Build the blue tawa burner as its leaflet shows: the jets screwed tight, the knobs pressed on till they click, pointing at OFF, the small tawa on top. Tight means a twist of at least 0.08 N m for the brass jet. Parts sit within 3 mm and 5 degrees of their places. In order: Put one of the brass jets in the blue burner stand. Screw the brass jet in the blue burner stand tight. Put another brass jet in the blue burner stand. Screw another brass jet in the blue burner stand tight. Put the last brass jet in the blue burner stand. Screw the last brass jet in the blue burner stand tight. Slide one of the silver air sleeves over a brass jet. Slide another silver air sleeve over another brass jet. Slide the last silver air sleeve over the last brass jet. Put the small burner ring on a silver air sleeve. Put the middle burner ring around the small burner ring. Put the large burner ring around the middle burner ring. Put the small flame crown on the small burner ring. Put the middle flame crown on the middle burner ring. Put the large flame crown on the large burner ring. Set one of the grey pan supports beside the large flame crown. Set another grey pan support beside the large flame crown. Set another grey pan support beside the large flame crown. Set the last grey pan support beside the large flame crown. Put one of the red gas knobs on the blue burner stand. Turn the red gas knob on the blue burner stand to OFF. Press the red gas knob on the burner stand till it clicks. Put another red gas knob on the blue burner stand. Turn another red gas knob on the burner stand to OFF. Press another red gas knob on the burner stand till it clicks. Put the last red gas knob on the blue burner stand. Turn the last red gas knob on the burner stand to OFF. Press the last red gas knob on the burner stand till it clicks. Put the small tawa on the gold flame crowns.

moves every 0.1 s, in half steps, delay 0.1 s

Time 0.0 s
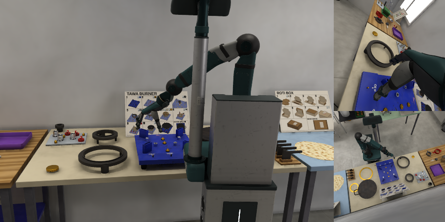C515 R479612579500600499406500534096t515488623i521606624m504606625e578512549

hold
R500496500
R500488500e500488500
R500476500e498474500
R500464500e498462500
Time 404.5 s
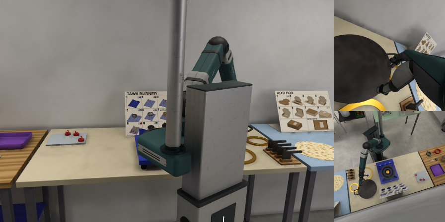C515 R604629669499600500553501585073t515502625i524591626m507591625e558520586

R596518522500510498500
R596518522502510498500
R596518524502510498500
R594520522502510498500
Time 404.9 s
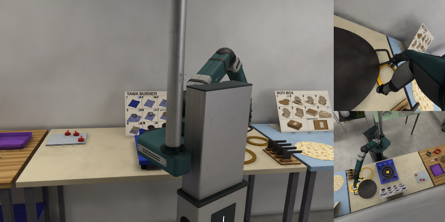C515 R625633674500600500560501580073t515502625i524591626m507591625e568533590

R588526521500508500500
R577534518500506498500
R547542511502504498500
R518542504
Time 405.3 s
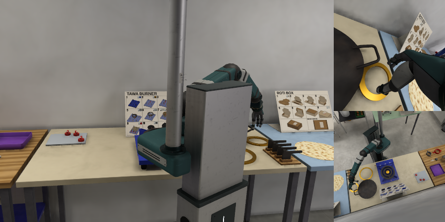C515 R642639678500600499564501577073t515502625i524591626m507591625e575552592

R502524500
R500508500
hold
hold
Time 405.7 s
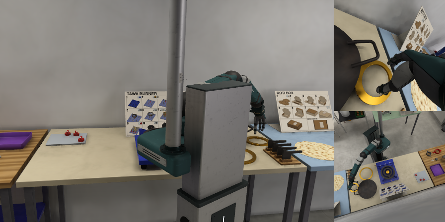C515 R643644678500600500564500577073t515502625i524591626m507591625e575554592

hold
Rt500499500i499502500m500501500
Rt500494500i499507500m499505500
Rt500489499i498509500m498510500
Rt500488499i498508500m498513500
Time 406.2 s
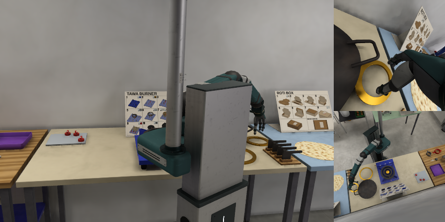C515 R643644678500600500564500577085t515497624i523598626m506596626e575554592

Rt500491499i498508499m499510500
Rm499506500
hold
hold
Rt500510502i500495501m500494500
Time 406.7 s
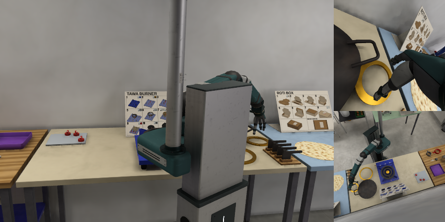C515 R643644678500600500564500577096t515488623i521604625m504606626e575554592

Rt500516502i500489501m500488500
Rt500515501
Rt500510500i500494499m500489500
Rt500508500i500494499m500489500
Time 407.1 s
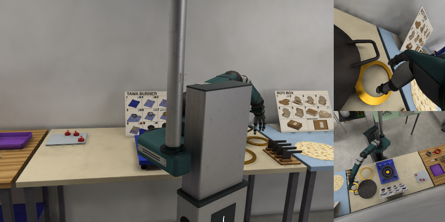C515 R643644678500600500564500577073t515505625i521592626m504594626e575554592

Rt500504499i500491499m500490499
Rt500503500i500497500m500495500
Rt500502500i500497500m500497500
Rt500505500i500497500m500498500
Rt500501500i500498500m500499500
R500504500t500506500i500497500m500498500
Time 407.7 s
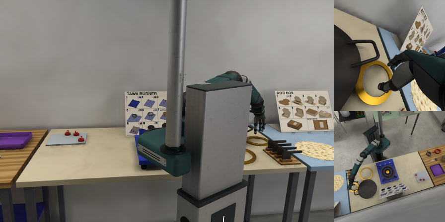C515 R643644678500600500564500577058t515511625i521584626m504583625e575554592

R500530500t500498500i501500500m500501500
R500558498m500501500
R500562498i500501500m500501500
R500548500
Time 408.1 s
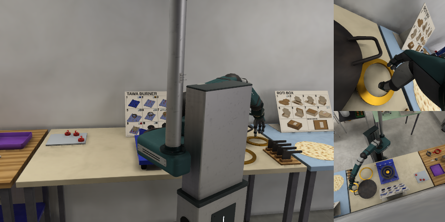C515 R643650678500600500564500577056t515512625i522583626m504583625e576559593

R498532500
R498524500
hold
R500504500
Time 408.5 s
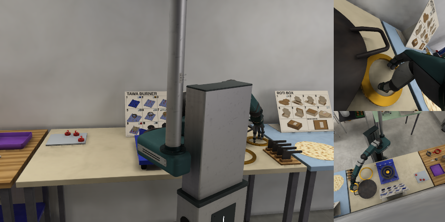C515 R643659678500600500564500577058t515510625i521583626m504583625e576566593

hold
hold
Rt500494500i500506500m500506500
Rt500482500i500518500m500518500
Rt500479498i500519499m500522500
